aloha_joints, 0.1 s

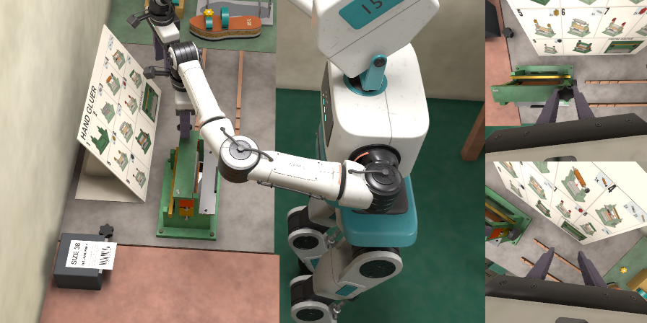R joints 106 40 -101 71 -78 93 5, 559 -286 209, 0 0 -100, 44 -90 0, 60. L joints 94 -5 -81 62 -91 100 73, 490 -69 195, 0 0 -100, 10 -99 0, 34. Torso joints 358. Base. Camera 407 1136 1616, -4 -61 -79, -100 -1 5
[1.634, -0.087, -1.413, 1.079, -1.587, 1.737, 1.271, 0.27, 1.844, 0.689, -1.757, 1.245, -1.369, 1.630, 0.082, 0.47, 0.358, 0.000, 0.000, 0.000]

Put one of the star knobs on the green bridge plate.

[1.631, -0.079, -1.412, 1.089, -1.587, 1.731, 1.274, 0.39, 1.844, 0.689, -1.757, 1.244, -1.368, 1.630, 0.082, 0.47, 0.358, 0.000, 0.000, 0.000]
